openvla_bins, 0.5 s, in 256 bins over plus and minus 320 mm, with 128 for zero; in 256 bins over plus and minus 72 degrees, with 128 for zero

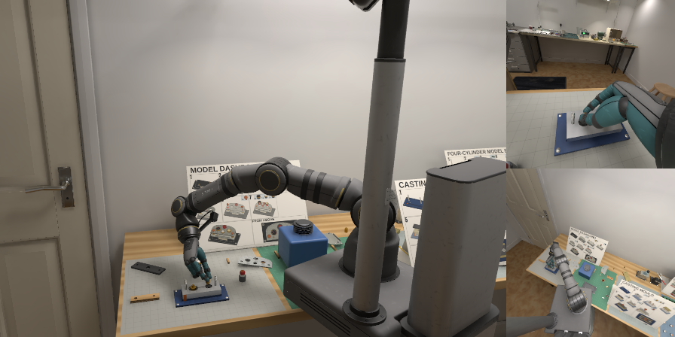R -127 298 1121, 54 84 5, -32 26 -91, 0, tips 13 32 105, 14 46 105, 5 37 57. Base. Camera 1472, 1 -96 -27

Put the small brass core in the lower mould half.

128 130 129 126 132 123 0 128 128 128 128 128 128 128 128 128 128 128 128
